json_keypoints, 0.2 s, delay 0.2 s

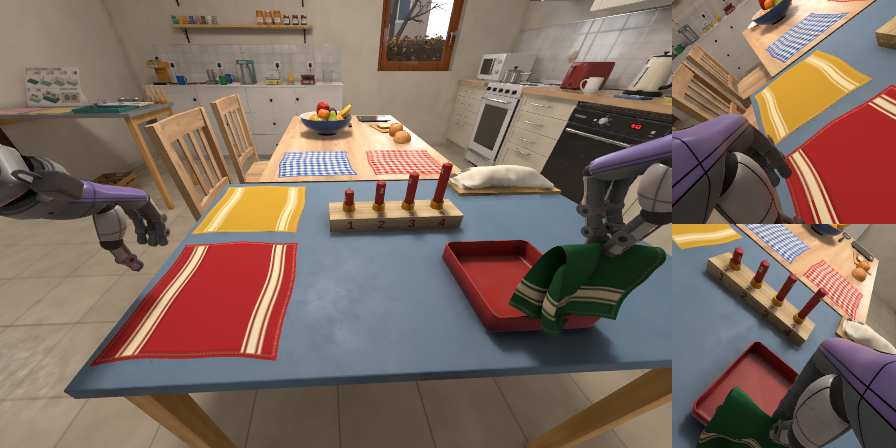R 431 -325 163, -17 -3 -99, 98 10 -17, 0, tips 14 37 124, 17 51 125, 4 49 125, -13 47 121. L 526 279 92, 0 0 -100, -100 2 0, 40, tips 15 -19 125, 21 -74 125, 4 -74 125, -12 -75 122. Base. Camera 235 -4 335, 82 -4 -57, -5 -100 0
{"right": {"points": [451.3, -322.3, 281.4, 421.2, -326.4, 164.9, 440.8, -324.4, 161.4], "thumb": [13.6, 36.8, 124.4], "index": [16.9, 50.7, 125.3], "middle": [4.1, 48.9, 125.0], "ring": [-12.9, 46.6, 121.5]}, "left": {"points": [525.6, 279.1, 212.5, 495.9, 279.5, 92.4, 555.8, 278.3, 92.5], "thumb": [14.8, -19.1, 124.6], "index": [21.2, -74.3, 125.3], "middle": [4.4, -73.9, 125.1], "ring": [-12.5, -75.0, 121.8]}, "base": [0.0, 0.0, 0.000]}

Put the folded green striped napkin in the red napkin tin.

{"right": {"points": [448.7, -322.7, 248.6, 418.0, -326.8, 132.2, 437.6, -324.7, 128.7], "thumb": [17.6, 58.5, 115.9], "index": [19.1, 36.2, 119.1], "middle": [4.8, 44.3, 122.1], "ring": [-12.9, 47.2, 121.4]}, "left": {"points": [525.8, 279.1, 212.3, 496.0, 279.6, 92.3, 556.1, 278.3, 92.4], "thumb": [14.7, -19.3, 124.7], "index": [21.1, -73.9, 125.3], "ring": [-12.4, -75.0, 121.8]}, "base": [0.0, -0.1, 0.000]}
